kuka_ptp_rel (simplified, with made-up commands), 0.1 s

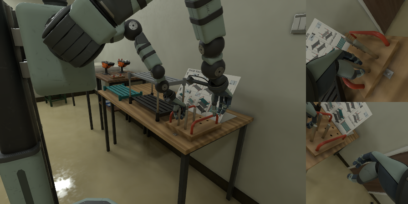R joints 134 18 2 111 -1 11 -26, 535 -242 902, -1 0 -100, 99 17 -1, 29, tips 13 18 104, 20 60 105, 5 60 105, -8 34 55. L joints 104 -11 26 85 23 18 -1, 554 7 776, 0 -1 -100, -98 17 0, 13, tips 13 -27 105, 20 -52 105, 6 -52 105, -8 -34 55. Torso joints 725. Base. Camera 25 -633 1147, 47 82 -33, 87 -50 1

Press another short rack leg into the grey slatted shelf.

R: GRIP(28.7)
L: GRIP(4.1)
L: SET_thumb({thumb_x 0.0, thumb_y -1.6, thumb_z 0.0})
L: SET_index({index_x 0.0, index_y 1.7, index_z 0.1})
L: SET_middle({middle_x 0.0, middle_y 1.7, middle_z 0.0})
